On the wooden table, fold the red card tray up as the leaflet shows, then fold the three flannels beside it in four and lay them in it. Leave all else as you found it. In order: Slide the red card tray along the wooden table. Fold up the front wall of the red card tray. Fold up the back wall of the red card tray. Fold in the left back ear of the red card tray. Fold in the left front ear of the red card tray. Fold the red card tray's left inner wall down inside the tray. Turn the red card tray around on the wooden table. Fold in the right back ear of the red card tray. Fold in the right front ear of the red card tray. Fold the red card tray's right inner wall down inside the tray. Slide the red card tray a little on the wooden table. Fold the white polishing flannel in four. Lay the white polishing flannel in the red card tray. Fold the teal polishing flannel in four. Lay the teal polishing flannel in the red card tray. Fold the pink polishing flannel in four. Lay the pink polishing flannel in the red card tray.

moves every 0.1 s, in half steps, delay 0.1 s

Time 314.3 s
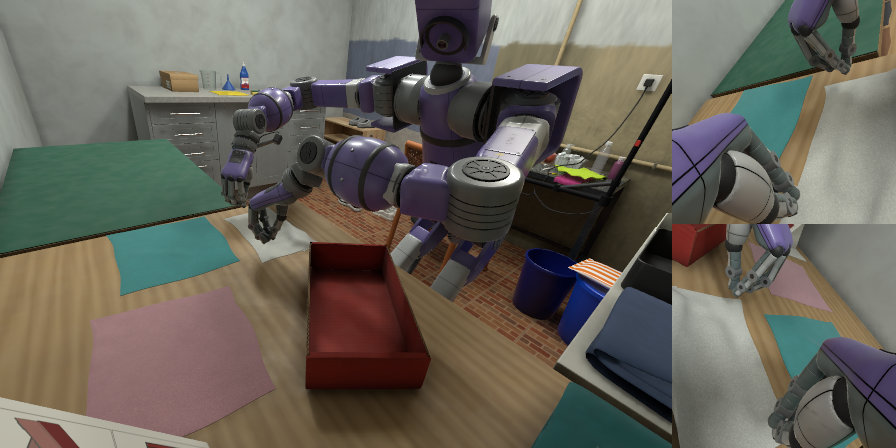C527 R443588445499600499483499401000t513543623i521549625m504549625r487551621e476525535 L470587404499600500598502483000t515457624i521448626m504451625r488449622e553537351

R504490502
R501498502t501500500 Li500503499
L500500500t500498499
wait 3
Ri499498499
R501498502 L500502500500498500500t500498499r500499500
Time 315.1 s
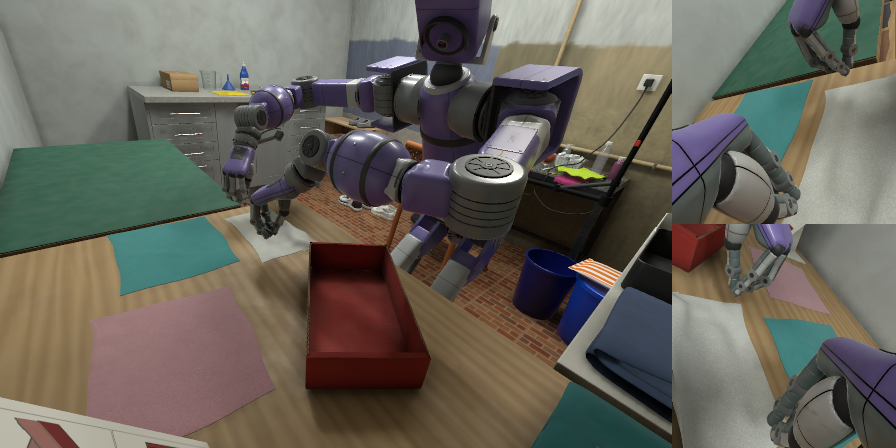C527 R444586445500600499483499401000t514541623i522550625m504550625r487551621e477524536 L471585404499600501599501483000t515457624i522448626m504451625r488449622e553536350

R499492510497498499500t501494501i500507501m500508501r499508501 L498504504500492500500t500506501i500494501m499492502r499492501
R498484518t501480502i501519502m500517502r499519502 L497506509500486500500t499522501i501479502m499480502r499481501
R495482522496496501500t501472501i500530501m500526501r500529500 L496508512500482500500t500532500i501472500m499470501r500471500
R495482522i499522500m501520500r501521499 L496508512499482498500i499479499m501478499r501479499
R495482522497496499500t500487499i499516498m501516499 L497508509499482498500i499486498m501484499
